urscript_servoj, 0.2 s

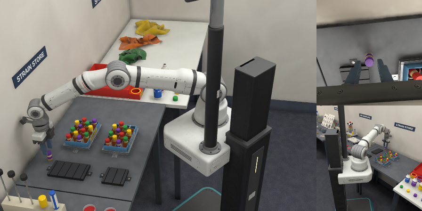R joints -55 70 45 0 64 19, 489 603 70, 1 0 -100, 59 -81 0, 36. Torso joints 532. Base. Camera -846 1051 1190, 63 -52 -57, -66 -75 -4
servoj([-0.9535, 1.2289, 0.7937, -0.0041, 1.1142, 0.3279])
rq_move(170)
set_torso([0.532])
set_base([0.000, 0.000, 0.0000])

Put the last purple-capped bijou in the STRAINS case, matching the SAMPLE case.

servoj([-0.9520, 1.2566, 0.7794, -0.0040, 1.1003, 0.3265])
set_base([0.000, 0.000, 0.0001])
